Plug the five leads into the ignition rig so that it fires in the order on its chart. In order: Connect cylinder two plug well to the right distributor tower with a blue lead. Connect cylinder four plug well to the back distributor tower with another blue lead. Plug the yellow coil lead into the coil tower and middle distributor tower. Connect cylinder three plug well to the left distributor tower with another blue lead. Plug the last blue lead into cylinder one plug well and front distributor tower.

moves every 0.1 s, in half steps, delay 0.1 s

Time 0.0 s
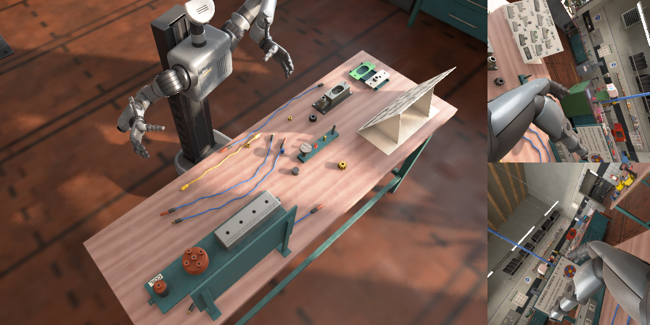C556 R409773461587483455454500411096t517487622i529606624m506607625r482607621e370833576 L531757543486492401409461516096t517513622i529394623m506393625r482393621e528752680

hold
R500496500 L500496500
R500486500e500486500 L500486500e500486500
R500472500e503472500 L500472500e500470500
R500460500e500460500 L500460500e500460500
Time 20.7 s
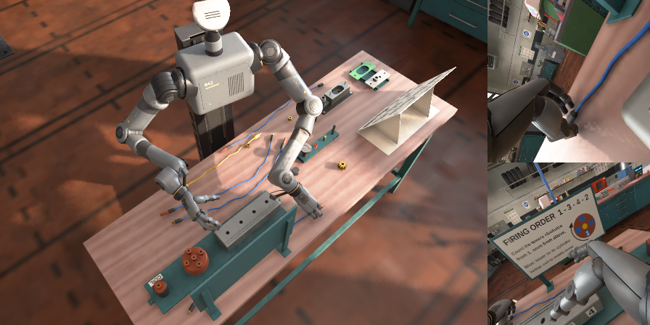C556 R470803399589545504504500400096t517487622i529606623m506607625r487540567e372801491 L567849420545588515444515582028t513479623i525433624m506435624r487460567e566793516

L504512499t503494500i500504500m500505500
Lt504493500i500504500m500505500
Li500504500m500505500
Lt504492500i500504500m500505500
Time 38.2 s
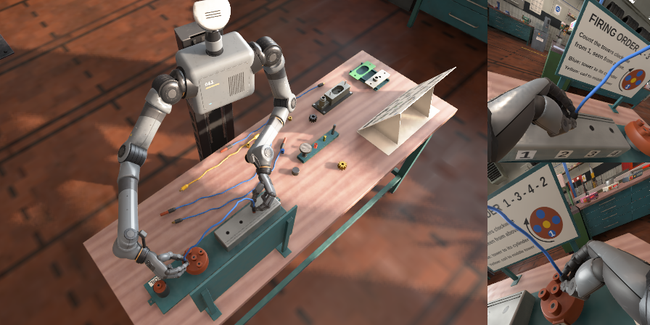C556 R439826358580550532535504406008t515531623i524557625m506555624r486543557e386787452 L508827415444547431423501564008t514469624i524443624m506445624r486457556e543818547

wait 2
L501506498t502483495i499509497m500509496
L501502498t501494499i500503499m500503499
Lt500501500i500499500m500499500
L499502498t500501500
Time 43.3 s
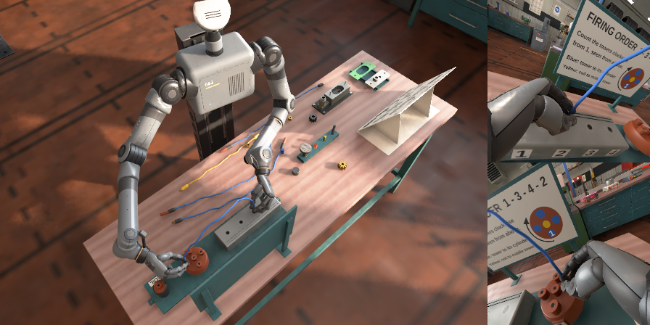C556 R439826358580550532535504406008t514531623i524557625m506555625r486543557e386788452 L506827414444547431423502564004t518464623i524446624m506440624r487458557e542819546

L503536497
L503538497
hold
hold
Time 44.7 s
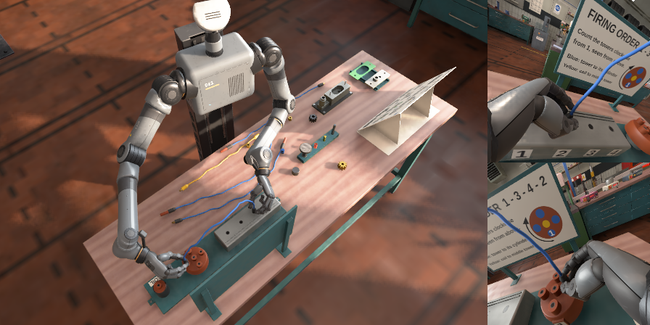C556 R439826358580551532535504406013t514529623i525559625m506558625r486543557e385788453 L506828414444548432423501564024t517473623i525434625m506432625r487460565e542819546

R485496496t502493500i501509499r500498506 L510496517t500499500
R479492494t502497500r500498507 L514494525
R472492495t502502500r500499505 L511490534e517496529
R461486506t501503500r500499504 L496482553e513496543
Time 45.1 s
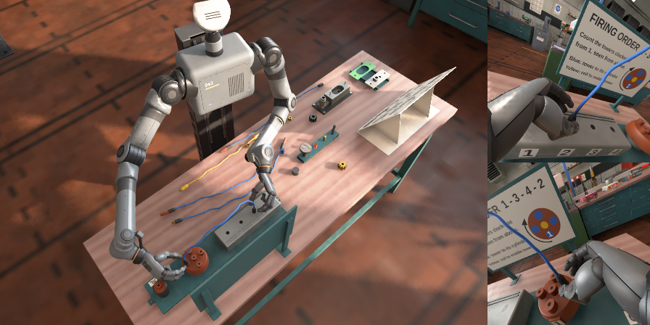C556 R436825357580551532535505406029t516522623i525568625m506568625r487541562e385787452 L508827417445548432423501564028t517476624i526431624m506431624r487459566e544819549

R451480522 L481472569e503498557
R445476541 L493464577i500501500e509494565
R452470555499502498500e435490557 L522462577e527484570
R489468561499506498500e432492573 L561466558499498502500e545470562
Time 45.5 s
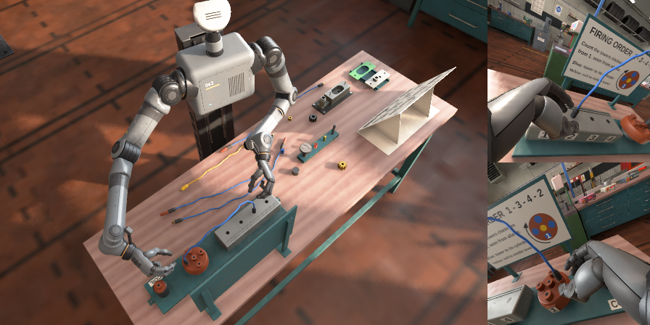C556 R426821361580551532535505406027t517525623i526569624m506569625r487540566e378785457 L507821431445548432423501563028t517475624i526431624m506431624r487459566e546818561

R534470563501510498500e440494577 L591472537e560460552
R565474559501512498500 L606478529e563452548
R576478554499514498500 L607478527e562446548
R579478551499514496500 L605480527499498502500e555440548
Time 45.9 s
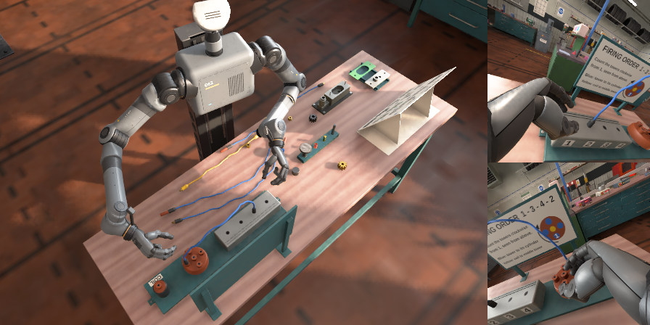C556 R430814374583550526528504404027t517525623i526569624m506569625r487540566e365783473 L525814441445547431422501563027t517475624i525432624m506431624r487459566e558809574

R579480553499512496500 L602480528e549436547
R577480550499512498500 L604482529e544432545
R576480548499514498500 L603482526498498499500e538432542
R562484540499512496500e484436491 L585486521498496499500e527444530
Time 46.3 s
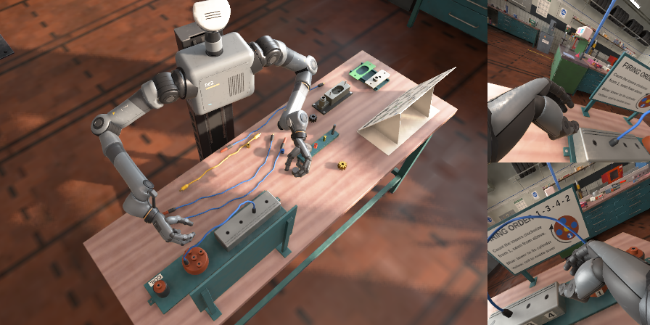C556 R448810386586549516518502402027t517525623i526569624m506569625r487540566e358774479 L547810448445547431422500563027t517475624i525432624m506431624r487459566e570795584

R549488532499506496500e496498505 L564488517
R540490528499506496500e510562525 L554490515500498500500
R540490528499508496500e522596539 L556488513
R544488529499508498500e534604541 L564486517
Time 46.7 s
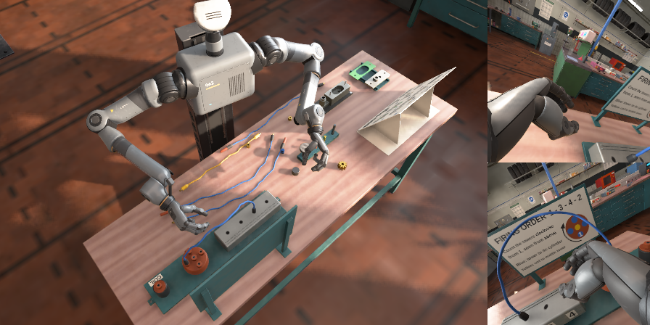C556 R460806394588547511511501401027t517525623i526569624m506569625r487540566e356772480 L563807452446546430421501562027t517475624i525432624m506431624r487459566e575783590

R545488527498508499500e539588531 L566488518499498502500
R537490523500508500500 L552492514
R523492515 L533494509
R509498505 L514496504
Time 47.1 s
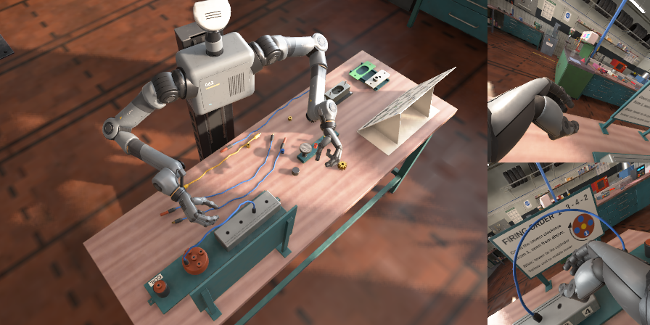C556 R469804399589546504505500400027t517525623i526569624m506569625r487540566e364791488 L576804455446545430421500561027t517475624i525432624m506431624r487459566e578773593

hold
hold
hold
L500500500
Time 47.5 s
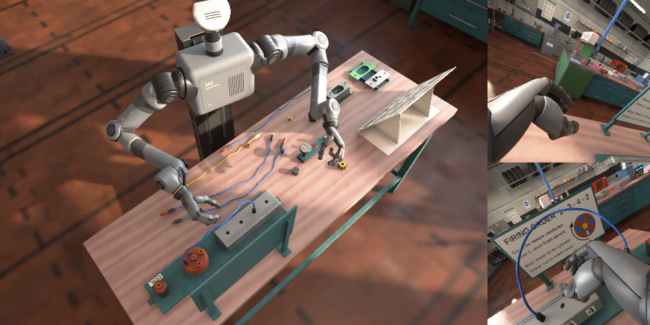C556 R470803400589545504505500400027t517525623i526569624m506569625r487540566e365793488 L578803456446546429421500561027t517475624i525432624m506431624r487459566e578772593

hold
hold
L499500502
hold
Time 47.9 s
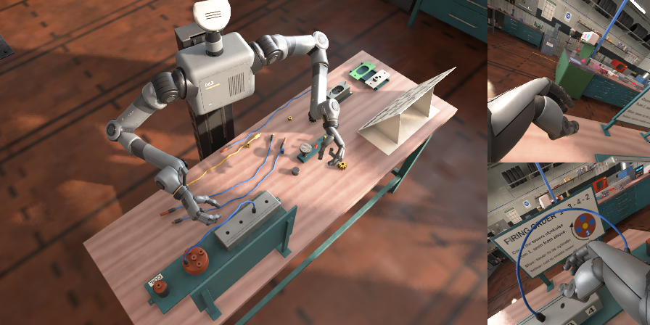C556 R470803400589546504505500400027t517525623i526569624m506569625r487540566e365793488 L578803456446546429421500561027t517475624i525432624m506431624r487459566e578772593

hold
hold
B498500501
B491500504
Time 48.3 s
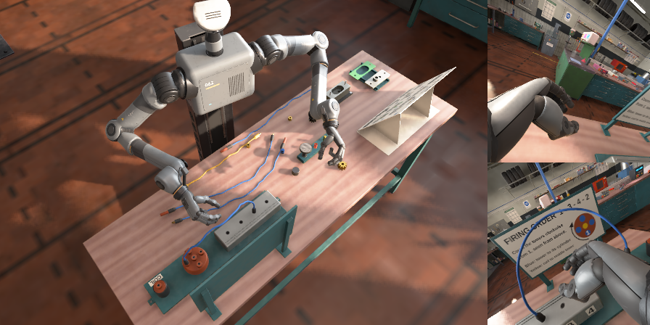C556 R470803400589546504505500400027t517525623i526569624m506569625r487540566e365793488 L578803456446546429421500561027t517475624i525432624m506431624r487459566e578772593

B480500508
L496496505 B469500513
B459499517
B451499521
